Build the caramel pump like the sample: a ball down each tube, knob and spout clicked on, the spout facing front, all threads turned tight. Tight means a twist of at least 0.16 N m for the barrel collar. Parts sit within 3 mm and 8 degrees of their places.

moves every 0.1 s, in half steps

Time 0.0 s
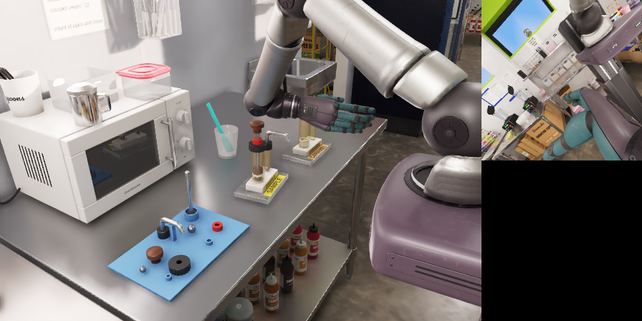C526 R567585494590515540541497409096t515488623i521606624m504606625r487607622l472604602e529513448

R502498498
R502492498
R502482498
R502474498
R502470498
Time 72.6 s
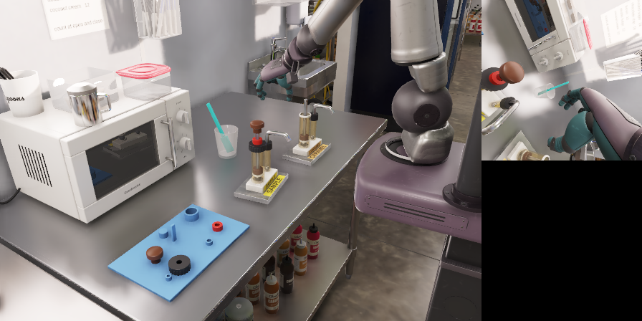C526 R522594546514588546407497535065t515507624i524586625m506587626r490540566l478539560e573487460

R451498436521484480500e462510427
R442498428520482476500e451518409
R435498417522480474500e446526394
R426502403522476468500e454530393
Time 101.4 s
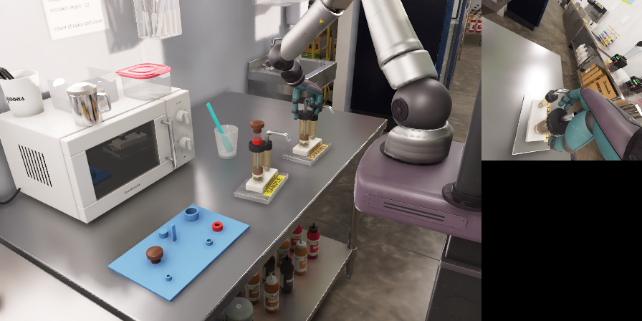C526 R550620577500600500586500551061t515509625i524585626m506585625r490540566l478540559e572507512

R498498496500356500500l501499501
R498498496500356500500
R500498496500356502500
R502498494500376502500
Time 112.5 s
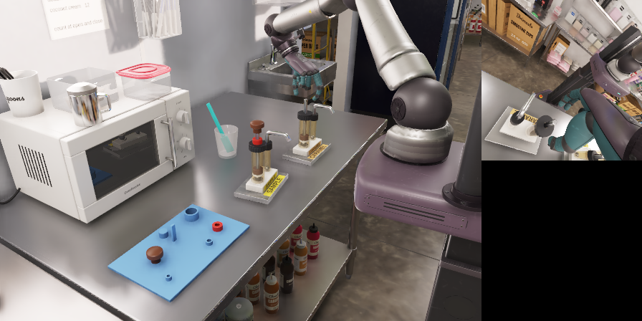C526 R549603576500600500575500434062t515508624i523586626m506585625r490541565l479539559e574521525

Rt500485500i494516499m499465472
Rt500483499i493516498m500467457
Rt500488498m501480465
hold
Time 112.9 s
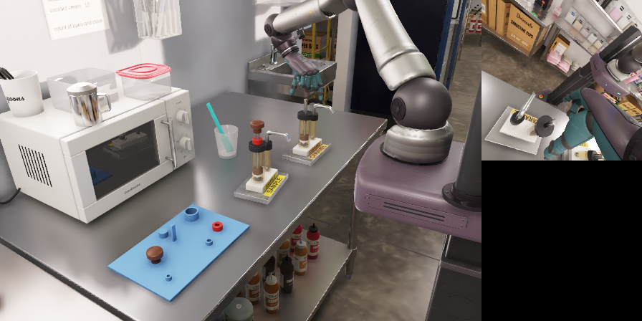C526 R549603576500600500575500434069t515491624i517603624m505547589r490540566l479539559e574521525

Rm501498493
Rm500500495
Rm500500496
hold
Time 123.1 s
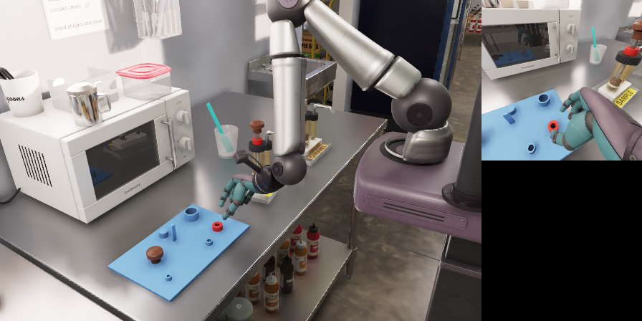C526 R485644472442581487478500598025t515519624i515575625m506544574r490540566l479539560e526523486

hold
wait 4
R502498504
R502498506
hold
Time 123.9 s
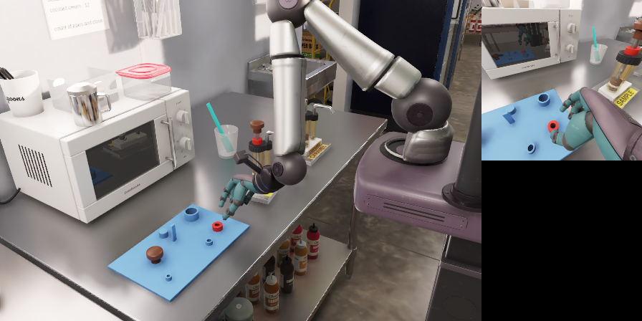C526 R485644473442581487478500597025t515519624i515575625m506544574r490540566l479539560e526524486

hold
hold
R494516498
R484532495
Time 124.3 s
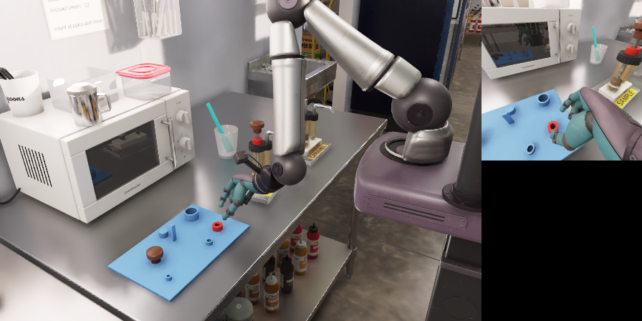C526 R484645473442581487478500597025t515519624i515575625m506544574r490540566l479539560e526524486

R479546494
R480548496
R488546497
R494540498
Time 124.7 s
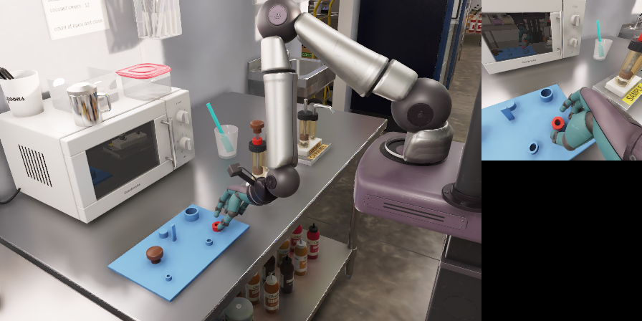C526 R481653472443581487478500597025t515519624i515575625m506544574r490540566l479539560e521531486

R498528500
R500514500
hold
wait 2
Rt500505500i500496500
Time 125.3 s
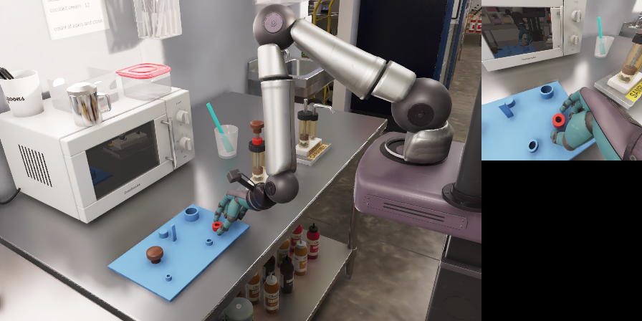C526 R481655472442581487478500597025t515519624i515575625m506544574r490540566l479539560e519535485

hold
Rt500505500i500496500
Rt500504500i500496500
Rt500504500i500496500
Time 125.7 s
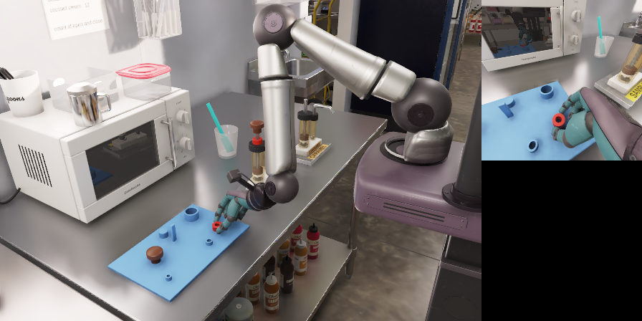C526 R481655472443581487478500597016t515525624i516570625m506544574r490540566l479539560e519535485

hold
Rt500504500i500496500
Rt500504500
Rt500501500i500499500
Rt500504499i500495499m500500498r500500498l500500498
Rt500506498i500494498m500500497r500500497
Rt500508498i500492498m500500497r500500497l501500497
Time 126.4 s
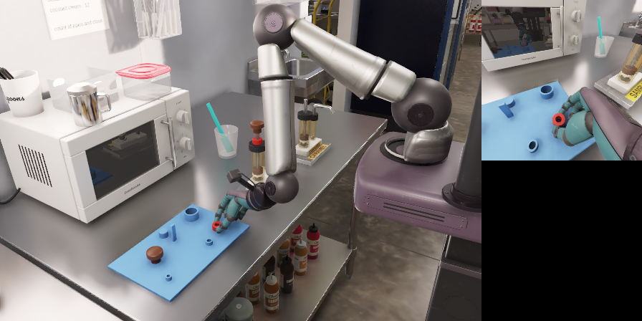C526 R481655472442581487478500597012t515528624i515567625m506544573r490540565l478539558e519535486

R502490502m500500497r500500497
R502474502i501493499m500500497r500500497l501501498
R502458502m500500497r500500497l500500498
R504448500m500500497r500500497l500500498
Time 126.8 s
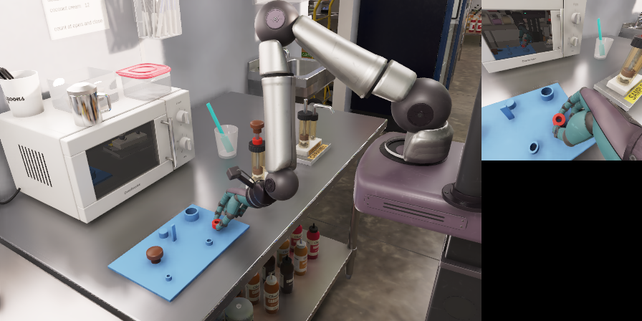C526 R481653472443581487478500597012t515529624i515567625m506544569r490540561l479540556e520532485

R504452500
R502468500m500500497r500501498l500501498
hold
hold
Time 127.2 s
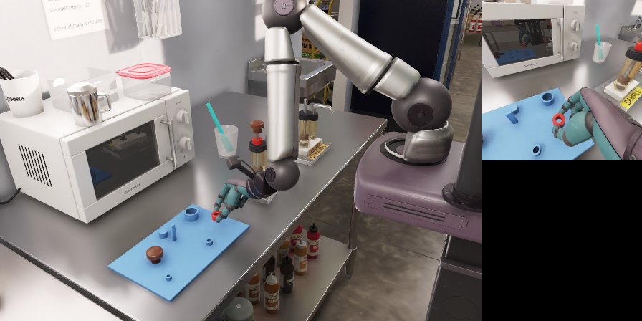C526 R481647472443581487478500597012t515529624i515566625m506544566r490540559l479540554e523526485

Rm500500499r500501499l500501499
hold
hold
R503480512500504500500
R504458526500508500500
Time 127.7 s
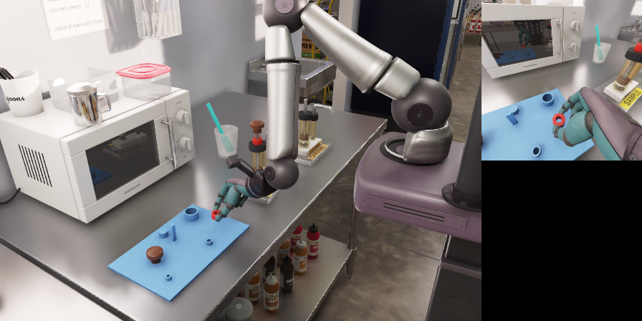C526 R481646472442581487479500598012t515529624i515567625m506544565r490542558l478541552e524526485

R504428546500512500500
R505406562500516500500
R506388574500520500500
R506380580500524500500
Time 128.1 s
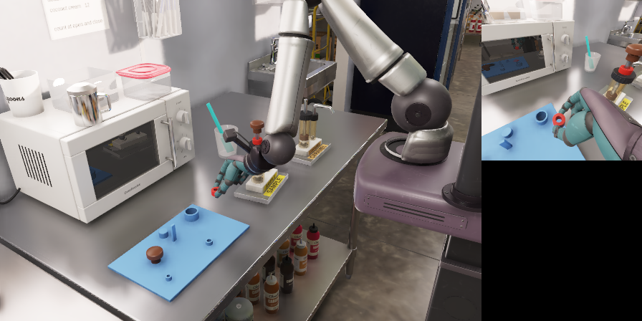C526 R481634480442581492486500599012t515529624i515567625m506544565r490542558l478541552e535513486

R508378584500526500500
R513378585500528500500
R517378587500528502500
R523380589500530502500
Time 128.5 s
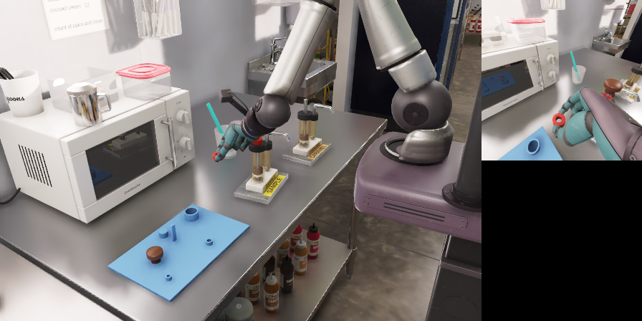C526 R482615494441581500500500600012t515529624i515567625m506544565r490542558l478541552e553498481

R529384590500530502500
R537390591500530500500
R553402592500530500500
R571418595500530500500
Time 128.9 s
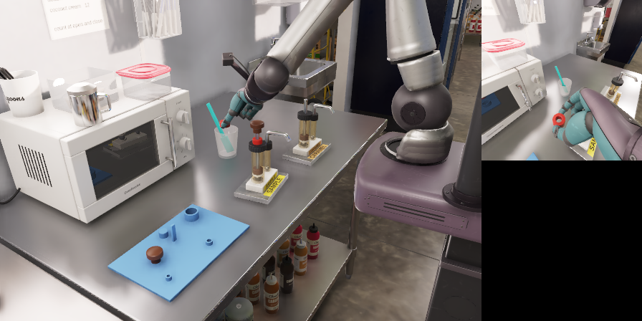C526 R487598508442581510516500599012t515529624i515567625m506544565r490542558l478541552e570489475

R588438598500532500500
R600458599500532500500
R604476600500532500500
R608490602500532500500
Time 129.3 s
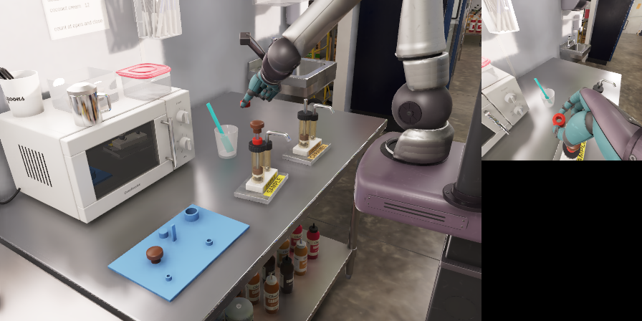C526 R503590526444581520535500594012t515529624i515566625m506544565r490542558l478541552e580486469

R606500604500530500500
R606506604500530500500
R604512604500530500500
R604514606500530500500
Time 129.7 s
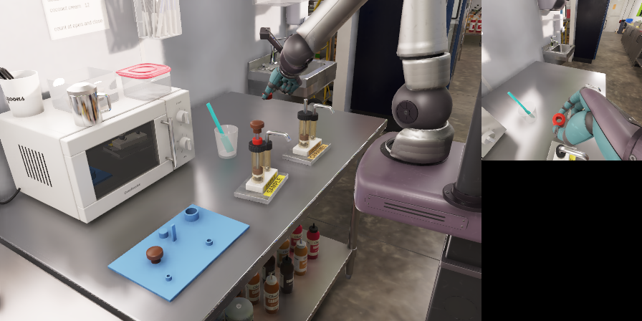C526 R519591543448581529549501587012t515529624i515567625m506544565r490542558l478541552e583486469

R602518606500530500500
R602520606502528500500e497510544
R602524604502528500500
R602526604502526500500
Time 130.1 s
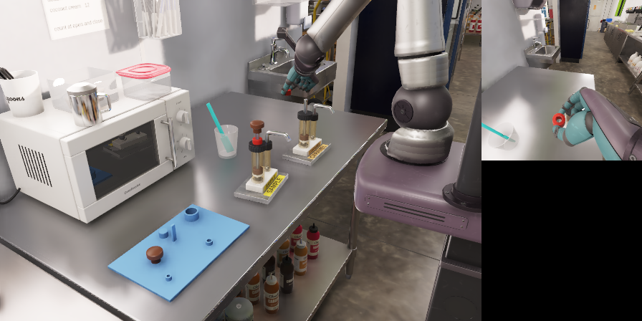C526 R534594560453581536562500579012t515529624i515567625m506544565r490542558l478541552e582487475

R598530599500524500500
R587534590500522500500
R570536571500516500500
R550534550
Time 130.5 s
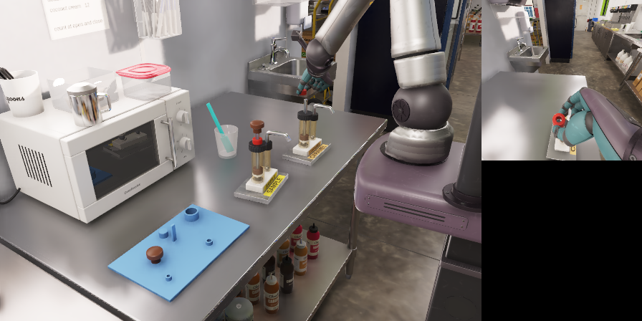C526 R547599574457581541570501571012t515529624i515567625m506544565r490542558l478541552e581490484

R530526528500506500500
hold
hold
hold
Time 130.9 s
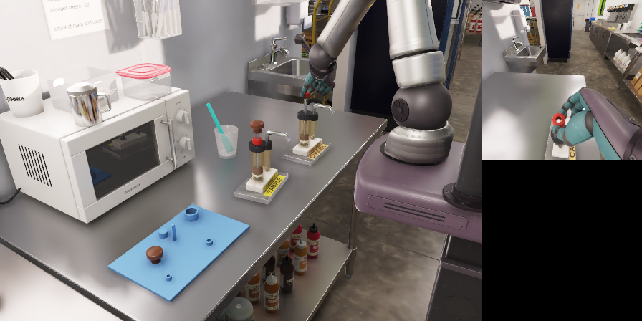C526 R550602577458581542571501570012t515529624i515567625m506544565r490542558l478541552e580492488

hold
hold
hold
hold
R502498496
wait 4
R500508498t502507499r499501499
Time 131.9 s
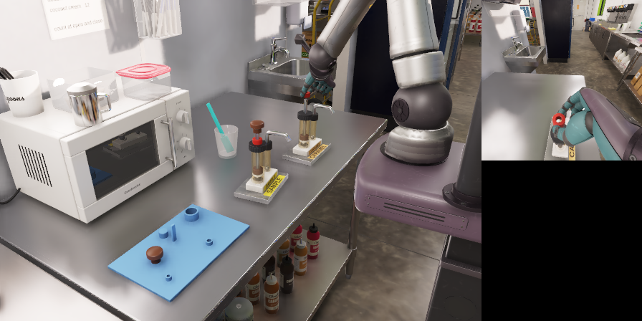C526 R550602576458581542571500570012t515529624i515567625m506544565r490542558l478541552e580492488

R500516496
R500526496
R502532498
R502544498
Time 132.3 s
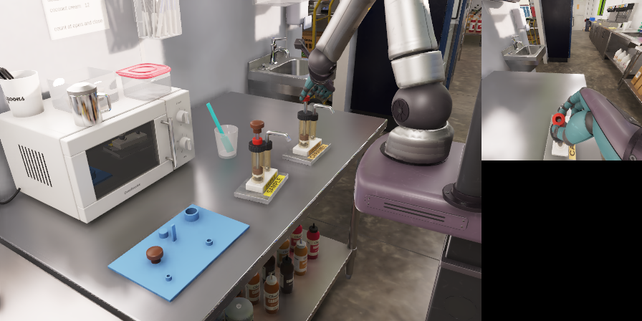C526 R550606576458581542571501570012t516529625i515567626m506544565r490542557l478541552e579493491

R502556500
R502558500
R502550500t500506498
R502532498
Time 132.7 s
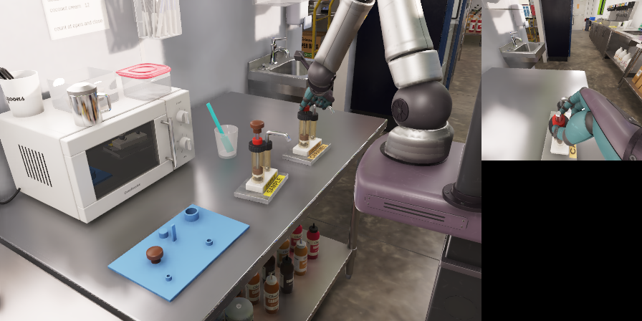C526 R550615576458581542571501570012t516528624i515566625m506544565r490542557l478541552e577497498

hold
hold
hold
hold
R502498500t500505499i501495499
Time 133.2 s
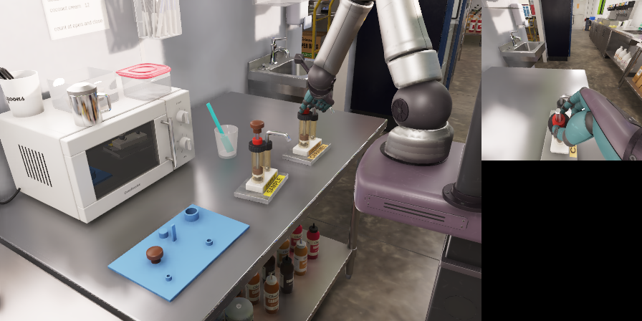C526 R550616576458581542571501570012t515528624i515566625m506544565r490542557l478541552e576498500

R502496500t500502500i500498500
Rt500499500i500501500
R502492498t500497500i500503500
R500478498t500495500i500505500
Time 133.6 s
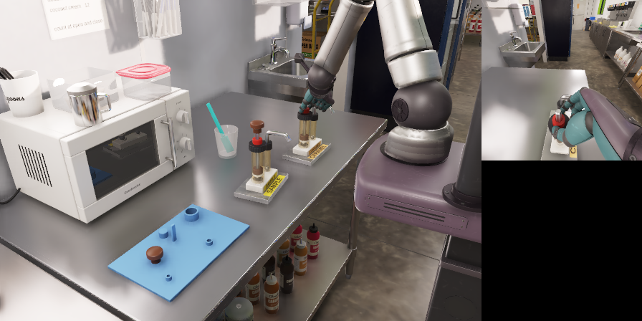C526 R550615576458581542571500570015t515526624i515569626m506544565r490542557l478541552e576498500

R498460496t500486500i500513500m500499504r500499504l500500502
R493440492t500488500m500500506l501498505
R487422487i500507500m500500506
R474410474502494500500m500500505r500500502l500500503
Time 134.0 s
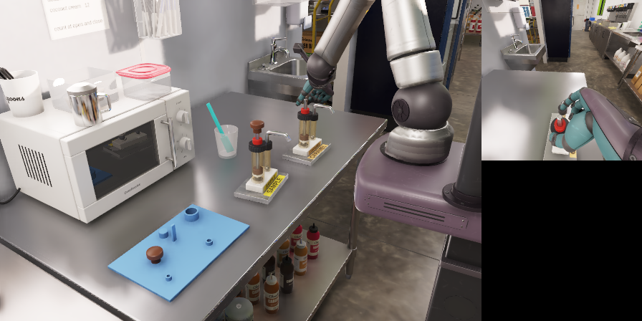C526 R548606575458581542571500570033t515514624i515580626m506544571r490541561l479540557e577494493

R455402457504488502500m500500504r500500502l500500502
R435412437506482502500
R417428416506480504500r500500502
R408452401504478504500r500500502l500500501
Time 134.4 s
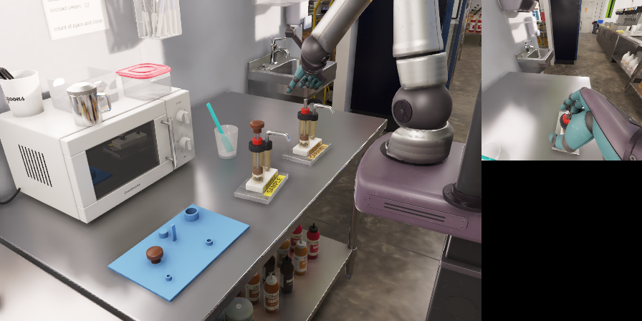C526 R538593566454579541565499576034t515513624i515580626m506544574r490541564l478540558e581488479

R403472391504476504500
R403488385502474502500l501499501
R405498383502474502500r500499501
R407502381502474502500
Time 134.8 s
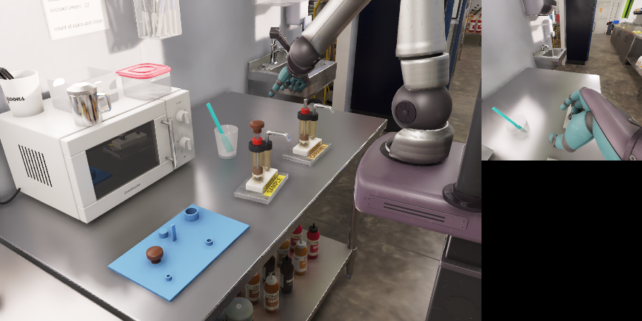C526 R523591548448578535554498584034t515513624i515580626m506544574r490541565l479539560e582487471

R409506381500472502500r500499501
R409508381500472502500
R409512381498470502500e482502503
R408514379498470502500e475504512
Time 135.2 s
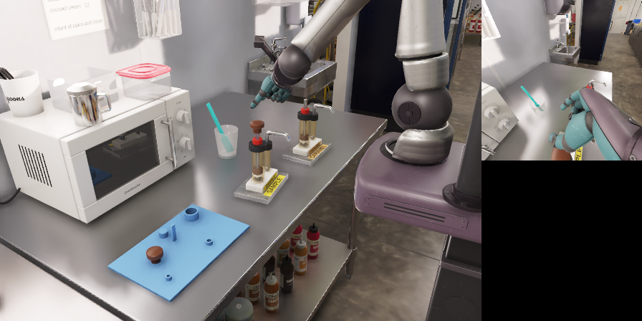C526 R508592529443577527541498591034t515513624i515580626m506544574r490540566l479539560e580486469

R409518381498470500500e467508517
R411522380498470500500
R413526380498470500500
R415532380498470500500
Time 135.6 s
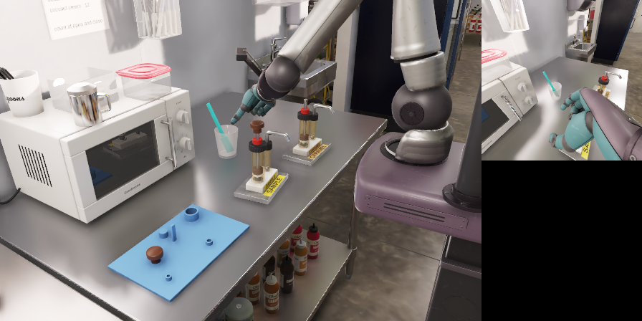C526 R494596509439578517526499597034t515513624i515580626m506544574r490540566l479539560e574488472

R415538380498470500500
R417546382498470500500
R419552384498470500500
R421558386500470500500
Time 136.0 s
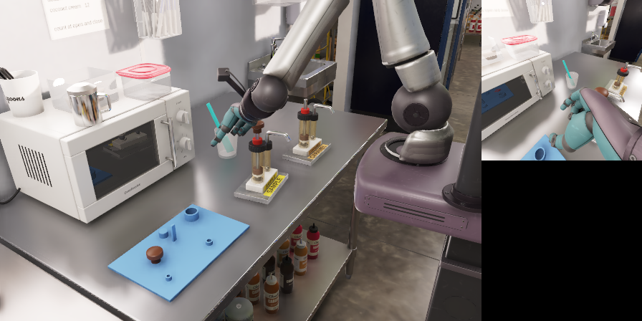C526 R482602493438578508512500599034t515513624i515580626m506544574r490540566l479539560e562492475

R423562386500472500500
R425568387500472502500
R427572389498472502500
R431578391498472502500
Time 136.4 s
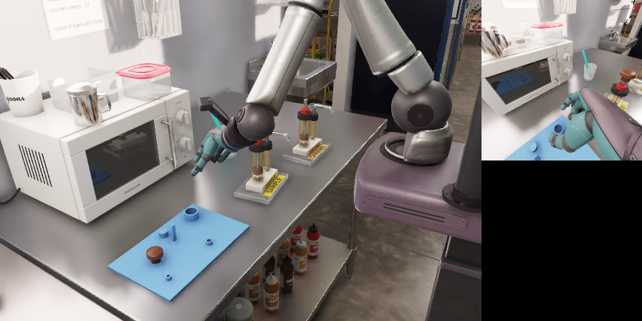C526 R468614472437578497495500600034t515513624i515580626m506544574r490540566l479539560e545501476

R434582393498474502500
R436586395500474502500
R438590396500476502500
R442590404500478502500e411594471
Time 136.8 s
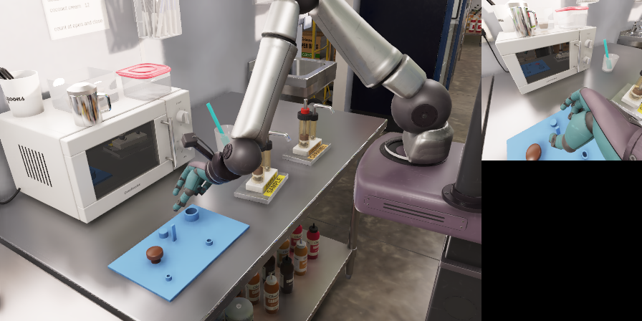C526 R459626458438577490483500599034t515513624i515580626m506544574r490540566l479539560e529514472

R449586412500480502500
R458572429498484502500
R470556446498488502500
R483534467
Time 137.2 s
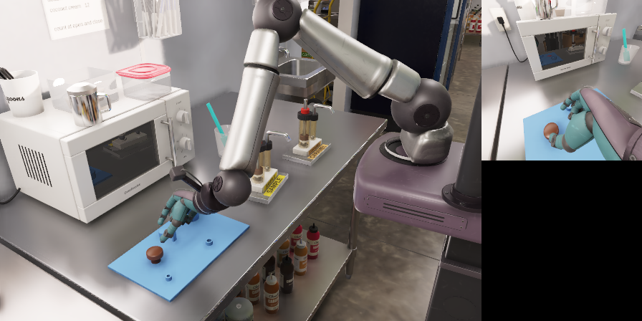C526 R451638445438577484474500597034t515513624i515580626m506544574r490540566l479539560e518527467

R493518483500496500500
hold
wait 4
R504498502
R504496504
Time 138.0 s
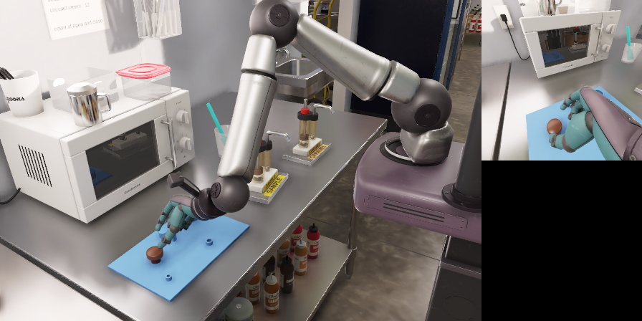C526 R450641442439577482472500596034t515513624i515580626m506544574r490540566l479539560e517529466

hold
hold
hold
hold
R494514498
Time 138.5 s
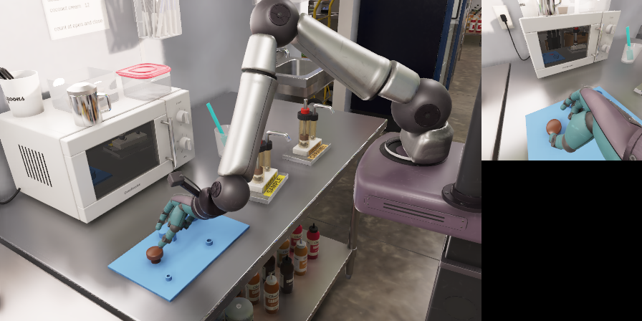C526 R450640443439577482473500596034t515513624i515580626m506544574r490540566l479539560e517529466

R484530497
R480544496
R480548496
R488546497
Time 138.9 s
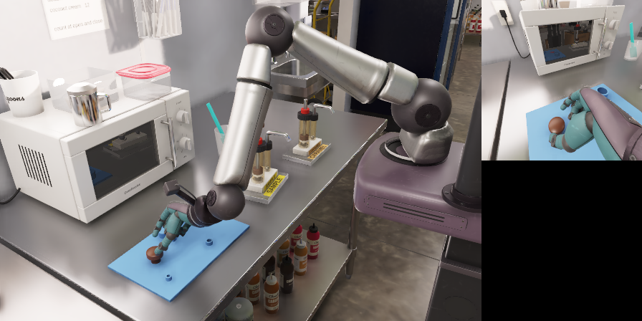C526 R447646442439577483473500596034t515513624i515580626m506544574r490540566l479539560e514534465

R494540496
R498526498
hold
hold
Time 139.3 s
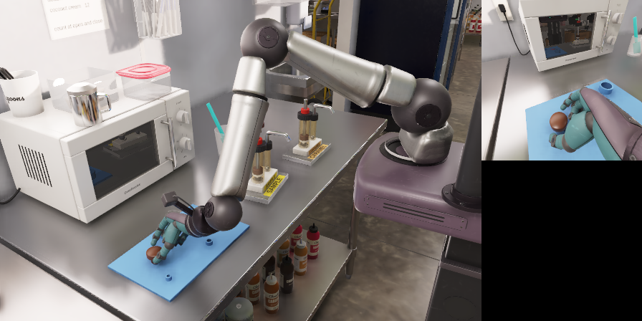C526 R446651442439577482472500596034t515513624i515580626m506544574r490540566l479539560e512539464

R502500502
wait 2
Rt500505500i500495499
hold
Rt500505500i500495500
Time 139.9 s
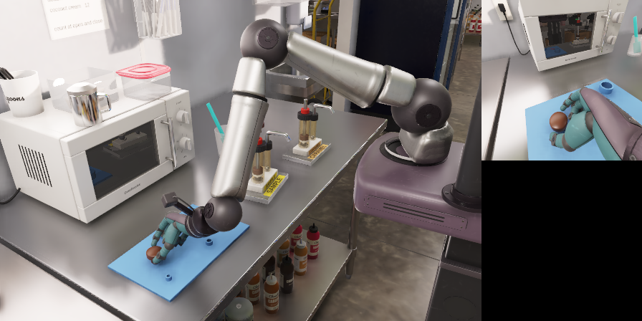C526 R446651442439577482473500596029t515516624i515576625m506544574r490540566l479539560e512539464

Rt500504500i500496500
Rt500504500i500496500
Rt500504500i500495500
Rt500504500i500496500
Rt500504500i500496500
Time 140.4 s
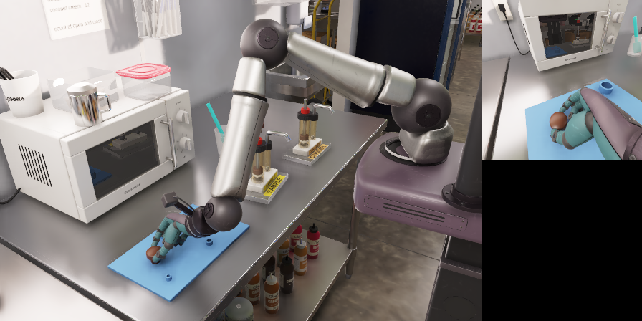C526 R446651442439577482473500596021t515521624i515571625m506544574r490540566l479539560e512539464

Rt500503499i500497499
Rt500506499i501493499m500500497r500501498l500500498
R502490500r500500497l501500497
R502474500t500507499m500500497
R502458500t500508499i500493499m500500497r500500497l501501497
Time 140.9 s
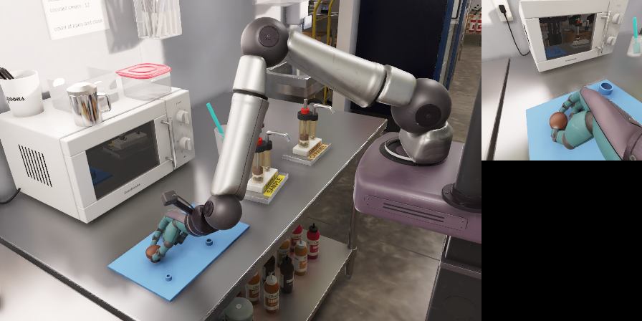C526 R446650442439577483473500596020t515522624i516570626m506544571r490540563l479539557e512538464

R504446502m500500497r500500497
R504452502t501508499m500500497l500500498
R504466500i501492498m500500497r500500497l500500498
hold
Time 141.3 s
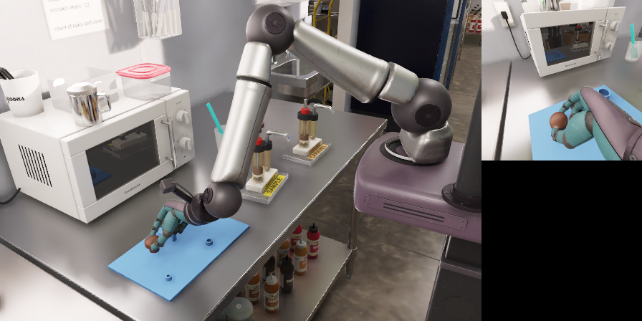C526 R446643442439577483473500596020t515522625i515570625m507544567r490540560l479540554e515533465

Rm500500497r500501498l500501498
hold
hold
R507484517500502502500m500501499r500501499l500501499
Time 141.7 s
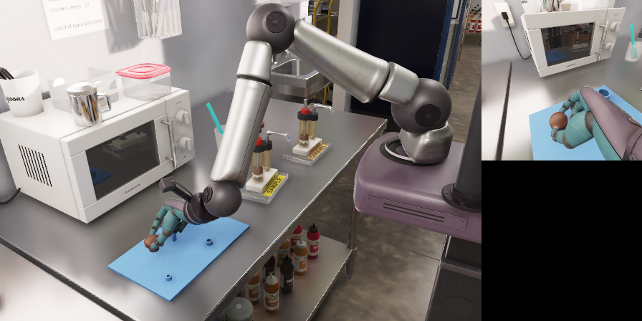C526 R446643442439577482473500596020t515522625i515570625m507544565r490541558l478540553e515532465

R515468537500506502500
R527446566500512500500
R537430587500516500500
R544418603500520500500
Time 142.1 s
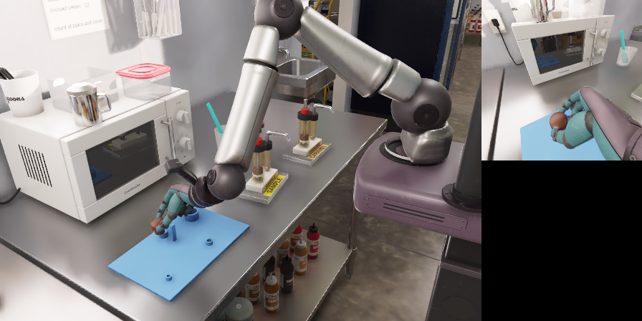C526 R449635452438577486478500598020t515522625i515570625m507545564r490542557l478541552e519526469

R547412611500522500500
R549410615500524500500
R551410614500524500500
R553412614500524500500
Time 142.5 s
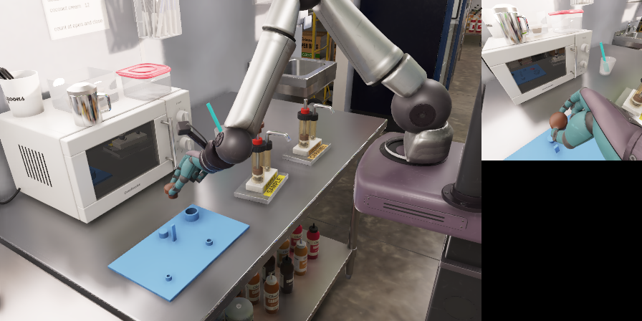C526 R456621470436577494491500600020t515522625i515570625m507545564r490542557l478541552e531513476

R555414614500526500500
R559416616500526500500
R561418616500528500500
R565422617500528500500e593446511
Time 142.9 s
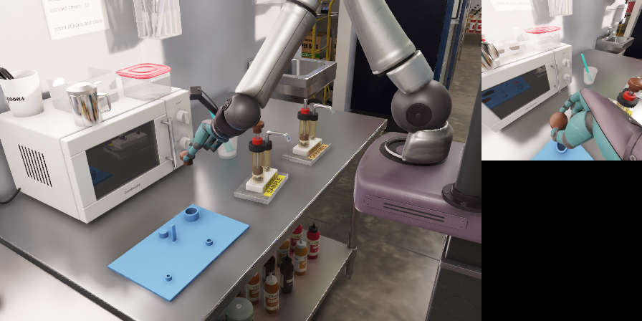C526 R464610486436577502503500600020t515522625i515570625m507545564r490542557l478541552e546502479

R571428617500528500500
R577436616500528500500
R585444614500528500500
R593456611500530500500
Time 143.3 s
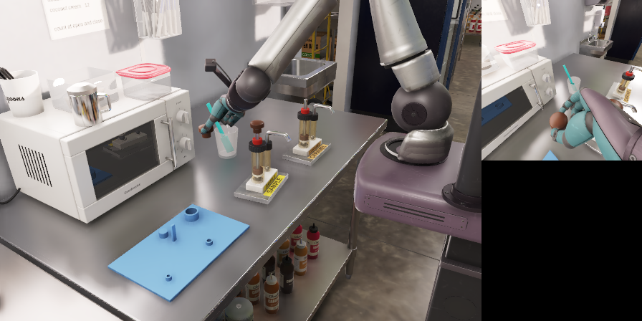C526 R474599504437577511518500598020t515522625i515570625m507545564r490542557l478541552e560494479

R601464611502530500500
R605472610502530500500
R609478608500528500500
R610482606500528500500
